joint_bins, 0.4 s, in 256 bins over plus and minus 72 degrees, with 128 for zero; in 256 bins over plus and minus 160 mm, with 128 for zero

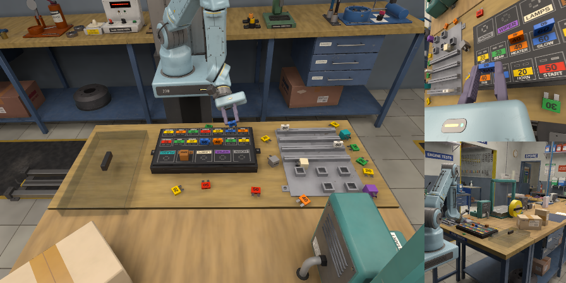R joints -33 43 0 137 43 -68 -143, 511 218 944, 84 15 -52, 0 -96 -28, 26. Torso joints 585. Base. Camera 1229 185 1485, -75 -3 -66, 1 100 -5

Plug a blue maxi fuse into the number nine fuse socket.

112 137 118 125 155 109 119 58 128 128 128 128
